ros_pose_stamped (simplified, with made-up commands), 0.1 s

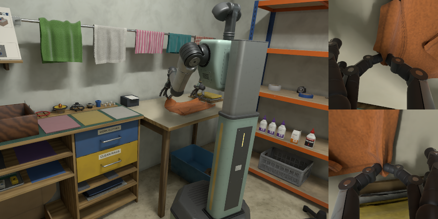R 697 -308 806, 11 4 -99, 95 30 11, 1, tips 0 -11 143, 23 77 145, 0 7 144, -23 86 142. L 657 45 837, 10 4 -99, -95 -31 -11, 0, tips 0 11 144, 23 -78 145, 0 -7 144, -23 -78 145. Base. Camera -973 927 1286, 85 -44 -29, -45 -89 6
right_pose: {position: {x: 0.6971, y: -0.3082, z: 0.8063}, orientation: {x: 0.591, y: 0.805, z: 0.047, w: 0.032}}
right_gripper: {position: 0.0007}
right_thumb: {thumb_x: 0.0000, thumb_y: -0.0113, thumb_z: 0.1435}
right_index: {index_x: 0.0230, index_y: 0.0773, index_z: 0.1452}
right_middle: {middle_x: 0.0000, middle_y: 0.0071, middle_z: 0.1444}
right_ring: {ring_x: -0.0230, ring_y: 0.0862, ring_z: 0.1418}
left_pose: {position: {x: 0.6569, y: 0.0451, z: 0.8374}, orientation: {x: -0.808, y: 0.587, z: -0.029, w: 0.047}}
left_gripper: {position: 0.0004}
left_thumb: {thumb_x: 0.0000, thumb_y: 0.0113, thumb_z: 0.1437}
left_index: {index_x: 0.0230, index_y: -0.0776, index_z: 0.1452}
left_middle: {middle_x: 0.0000, middle_y: -0.0068, middle_z: 0.1440}
left_ring: {ring_x: -0.0230, ring_y: -0.0778, ring_z: 0.1450}
base: {forward: 0.0000, left: 0.0000, turn_left: 0.000}

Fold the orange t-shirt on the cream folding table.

right_pose: {position: {x: 0.6916, y: -0.3108, z: 0.8100}, orientation: {x: 0.590, y: 0.804, z: 0.067, w: 0.044}}
right_gripper: {position: 0.0000}
right_thumb: {thumb_x: 0.0000, thumb_y: -0.0025, thumb_z: 0.1399}
right_index: {index_x: 0.0230, index_y: 0.0783, index_z: 0.1451}
right_middle: {middle_x: 0.0000, middle_y: -0.0062, middle_z: 0.1380}
right_ring: {ring_x: -0.0230, ring_y: 0.0892, ring_z: 0.1395}
left_pose: {position: {x: 0.6412, y: 0.0395, z: 0.8516}, orientation: {x: -0.806, y: 0.586, z: -0.041, w: 0.067}}
left_gripper: {position: 0.0000}
left_thumb: {thumb_x: 0.0000, thumb_y: 0.0013, thumb_z: 0.1394}
left_index: {index_x: 0.0230, index_y: -0.0773, index_z: 0.1453}
left_middle: {middle_x: 0.0000, middle_y: 0.0058, middle_z: 0.1384}
left_ring: {ring_x: -0.0230, ring_y: -0.0784, ring_z: 0.1452}
base: {forward: -0.0001, left: -0.0001, turn_left: 0.000}
